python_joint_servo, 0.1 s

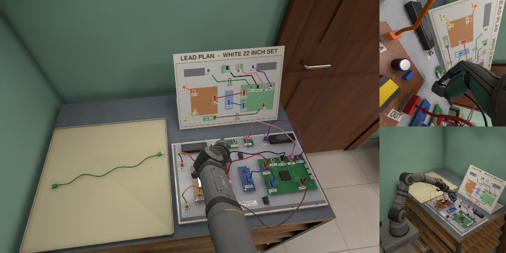R joints -31 30 -27 96 -44 33 38, 579 -31 918, -6 -53 -85, 99 -11 0, 6, tips 13 27 104, 13 53 105, 5 38 53. Torso joints 486. Base. Camera 229 149 1601, 58 -7 -81, -12 -99 0
arm.servo_j([-0.533, 0.519, -0.469, 1.669, -0.770, 0.582, 0.665])
arm.gripper.move(0.006)
arm.move_thumb(0.013, 0.027, 0.104)
arm.move_index(0.013, 0.053, 0.105)
arm.move_middle(0.005, 0.038, 0.053)
torso.move(0.486)
base.move(0.000, 0.000, 0.000)

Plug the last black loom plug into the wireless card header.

arm.servo_j([-0.382, 0.531, -0.369, 1.586, -0.626, 0.557, 0.499])
arm.gripper.move(0.000)
arm.move_thumb(0.014, 0.036, 0.101)
arm.move_index(0.014, 0.043, 0.102)
